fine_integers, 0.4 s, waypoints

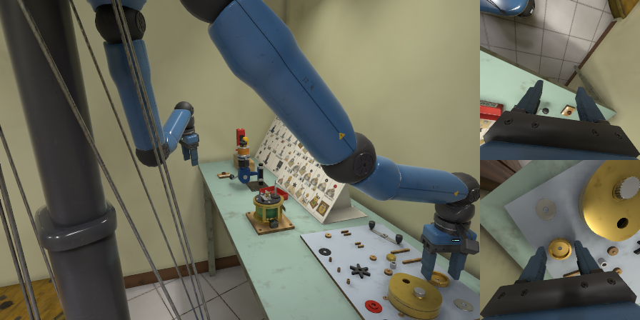R 577 -410 40, 0 0 -100, -76 65 0, 55. L 390 504 163, 11 10 -99, 2 99 10, 64. Base. Camera -166 -581 527, 58 76 -30, 79 -61 -3
57692,-41038,3991,13222,-28497,-62,5501,38955,50425,16300,423,30330,1538,6424,0,0,0

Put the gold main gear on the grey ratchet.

57693,-41021,2606,13224,-28513,-39,5501,38960,50421,16298,423,30332,1539,6424,0,-4,2
